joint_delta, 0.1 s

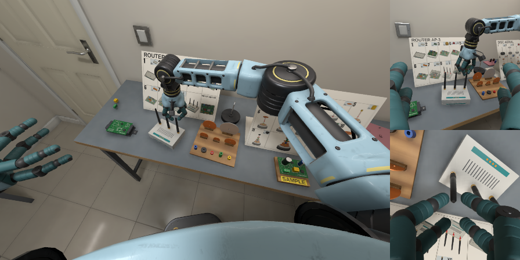R joints 91 6 -99 67 -89 79 156, 541 15 999, 9 2 -100, 9 100 2, 13, tips 18 -14 131, 19 15 131, -19 14 131, -19 -13 131. L joints -28 16 59 140 -64 77 -134, 339 303 1181, 71 -70 -7, -70 -71 7, 112, tips 19 66 131, 19 -66 131, -19 -66 131, -19 66 131. Torso joints 768. Base. Camera 125 -9 1457, 57 -8 -81, -14 -99 0

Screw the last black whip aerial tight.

R497492505490502498272499t500500500i500500499m500500500r500499500 B500500500
